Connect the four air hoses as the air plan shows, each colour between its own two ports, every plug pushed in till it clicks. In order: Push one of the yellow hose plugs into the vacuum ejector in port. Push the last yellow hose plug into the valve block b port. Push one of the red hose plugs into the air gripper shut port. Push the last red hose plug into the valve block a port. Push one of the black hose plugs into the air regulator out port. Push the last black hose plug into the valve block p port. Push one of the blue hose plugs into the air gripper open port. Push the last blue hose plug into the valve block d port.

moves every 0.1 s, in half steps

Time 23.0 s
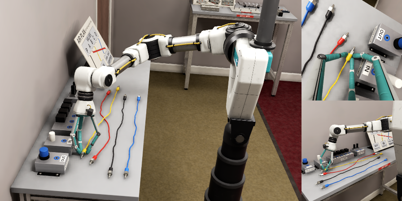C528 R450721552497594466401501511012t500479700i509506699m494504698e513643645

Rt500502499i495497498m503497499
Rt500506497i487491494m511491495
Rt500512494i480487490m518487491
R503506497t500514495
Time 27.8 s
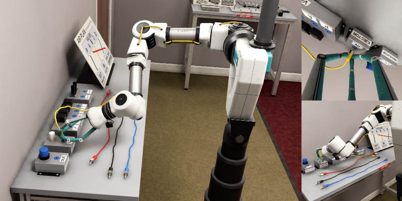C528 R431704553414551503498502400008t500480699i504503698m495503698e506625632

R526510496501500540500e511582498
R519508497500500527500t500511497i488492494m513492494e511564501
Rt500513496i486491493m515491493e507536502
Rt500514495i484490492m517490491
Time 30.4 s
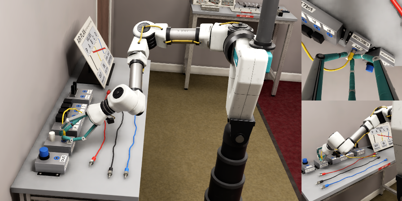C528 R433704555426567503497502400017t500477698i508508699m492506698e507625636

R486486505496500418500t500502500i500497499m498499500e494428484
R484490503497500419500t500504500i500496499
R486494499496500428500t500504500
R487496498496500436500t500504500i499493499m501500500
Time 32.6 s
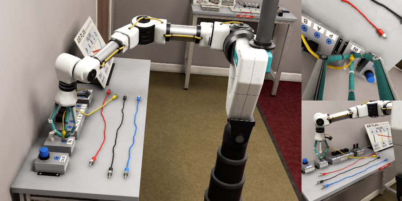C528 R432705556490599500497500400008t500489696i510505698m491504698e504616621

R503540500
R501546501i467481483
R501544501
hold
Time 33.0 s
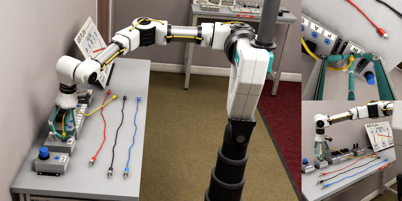C528 R432707555489599500497500400008t500489695i509505697m490504697e504618620

hold
R501530504
R503514503
R503500503e500494503
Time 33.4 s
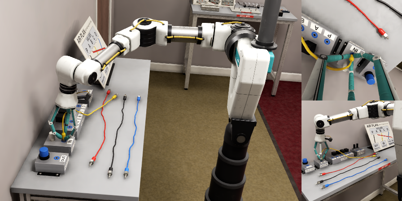C528 R432707555489599500497500400008t500489695i509505698m490504697e504619620

R503494503e500488503
R503492503
hold
hold
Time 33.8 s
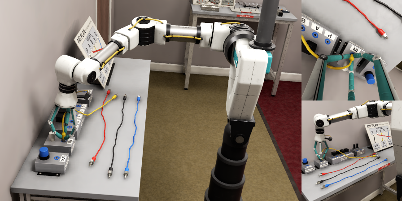C528 R432706555490599500497500400008t500489695i509505698m490504698e504617620

Rt500516494i471483486m528485486
Rt500507498i488493495m512493495
Rt500499500i501500500m500500501
Rt500499500i501500500m499500500
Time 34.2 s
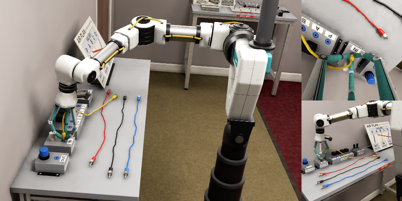C528 R432706556490599500497500400012t500488696i511507699m489505699e504617621

Rt500498500i501500500m499500500
Rt500498500i501500499m499500499
Rt500496500i502501499m497501499
Rt500499500
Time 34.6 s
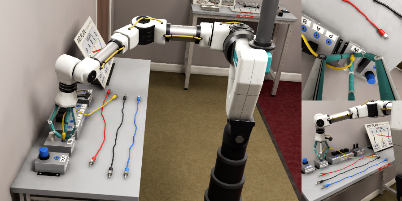C528 R432706556490599501497500400018t500485696i513508698m486506698e504617621

Rt500501500
Rt500499502i504502501m496503501
Rt500495502i505502501m496504501
R503488497t500494502i504502501
R506472497t500495502i502501501m498502501
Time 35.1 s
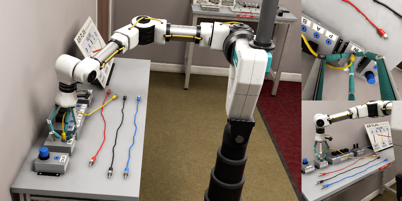C528 R432706556490599501497500400026t500482698i518510699m482509699e504616621

R513432499501496499500
R524394503503490497500i501501500
R544380525506474492500t500499500e508432536
R568394551511456485500e514432555
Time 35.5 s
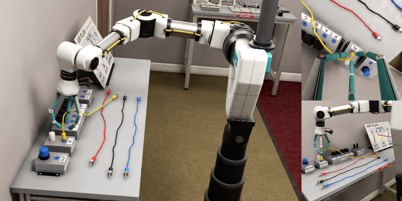C528 R436691557491600501503502400031t500478699i519511699m481511700e504609624

R581424586514444479500
R582452609515442478500
R575476627514444479500
R567490634512448481500e532488598
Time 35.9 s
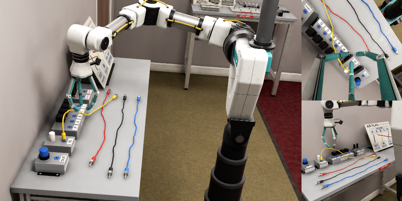C528 R450681574500600508535507407032t500477699i520512699m481511700e508601640

R560502640512450481500
R554508640512454484500
R550514641512458484500
R545518642511460485500e548506589
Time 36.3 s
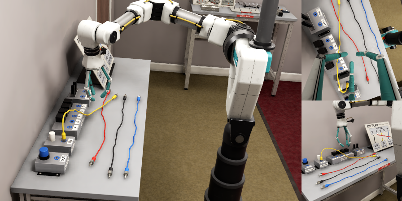C528 R460682599506599515561508421032t500477699i520512699m481511700e516601657

R541522644511462485500
R537526645509464486500
R534530642511466488500
R531536642509468489500e559520576
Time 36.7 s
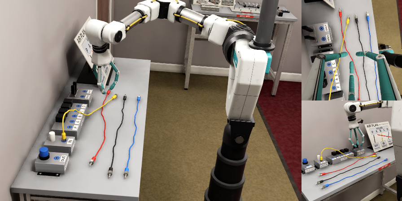C528 R466687625510597522577506437032t500477699i520512699m481511700e525603672

R528542642509470489500e556520568
R527548640508472490500e559520565
R524558637508474490500
R522566631507476493500
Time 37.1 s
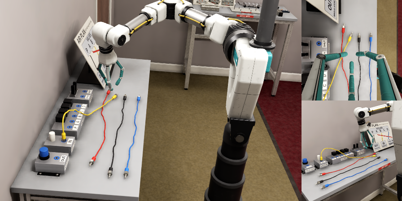C528 R471695650512595528587503451032t500477699i520512699m481511700e535607683

R517574611506480495500
R514574590504484496500
R509568557503490497500
R505558533504494499500
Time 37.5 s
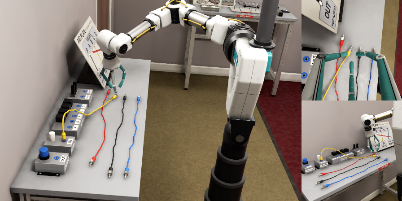C528 R473708668512594531592501460032t500477699i520512699m481511700e541613689

R504540513503496500500
hold
R501504499
hold
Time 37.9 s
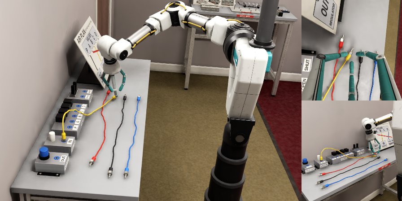C528 R473713670512594533592502462032t500477699i520512699m481511700e541615689

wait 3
R502496496
hold
hold
R500496497
hold
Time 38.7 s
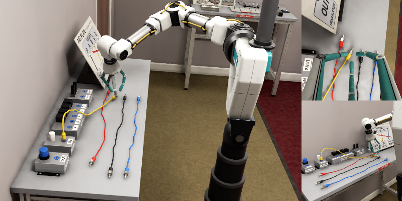C528 R473713669512594533592502462032t500477699i520512699m481511700e541615689

hold
Rt500492500i494496500m506497500
Ri491495500m510495500
Rt500494500i491495500
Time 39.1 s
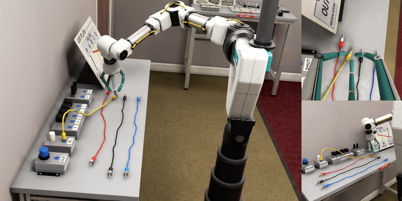C528 R473713669512594533592502462026t500470699i513508699m488507700e541615689

hold
hold
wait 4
R506508495500506500500
R509520492500512500500e492508494
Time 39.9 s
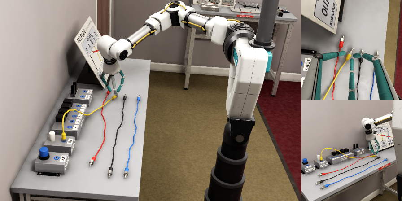C528 R473713669512594532592502461022t500469699i509506699m490506700e541615689

R508532490500512500500e490510492
R505536493500508500500
R503530497
R503522497
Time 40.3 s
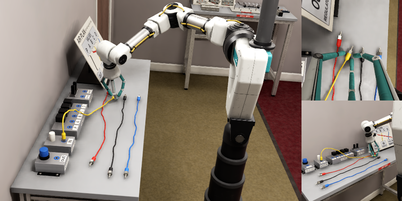C528 R474720668514594532590501456022t500469699i509506699m490506700e539617687

hold
Rm497500501
R503504500m494501503
Rm491502504
Rm489502504
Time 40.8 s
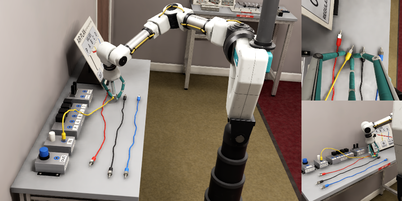C528 R474720668514594532590502456020t500469699i509506699m494505698e539618687

Rt500503500i499499500m497500501
Rt500508500m498500501
R503508500t500512500
R503508500t500512500
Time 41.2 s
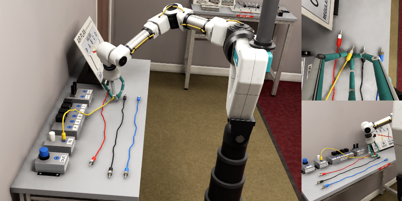C528 R474721668513594532590502456013t500478699i508505699m495505698e539618687

R504510499t500512500
Rt500502499i497498499m499498500
R507510499t500507497i489493496m507493497
Rt500513494i482489491m514489493
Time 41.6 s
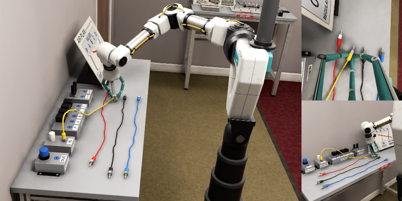C528 R474721668513594532590503456009t500480699i505504699m496504697e539618687

R506506500t500516495i482489492m516489493
R507500499
R506492497i483489492
R506480497
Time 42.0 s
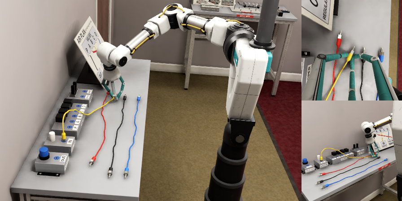C528 R474721668514594532590502456007t500481698i505503698m497504697e539618687

R503462494497504503500
R502424479489516515500t500509498i489493495m509493496
R501394459482528530500
R491384430475538541500e558464540
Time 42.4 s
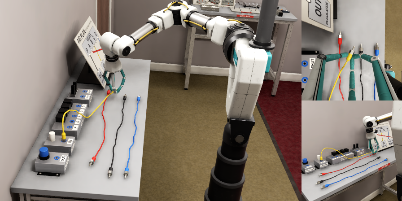C528 R473708664506597524584508447008t500480699i505503698m496504697e544615691

R481394404472542544500t500510497e544472528
R465416384471544542500e517478509
R455434373471542542500t500511497i488492494m510492495
R447450367471542542500t500510497i489493495m509493496
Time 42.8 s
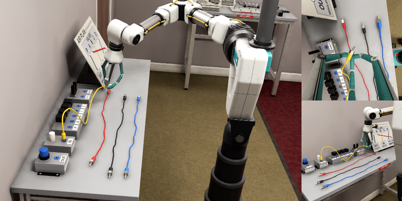C528 R465695644484598509564518426008t500480699i505503698m496504697e548610694

R443462366472542544500
R439474367471544545500
R434486368469544547500
R431498373468546551500t500511497i488492494m511492495e458546468
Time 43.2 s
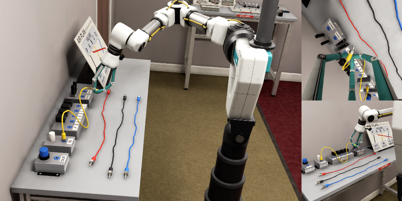C528 R453690621460592501538518409008t500481699i505503698m496504698e542613690

R429508383466548552500t500513496i486491493m513491494
R434520400466550555500t500514496i484490492m515490493
R437528419466548552500t500515495i483489491
R445536442472538544500
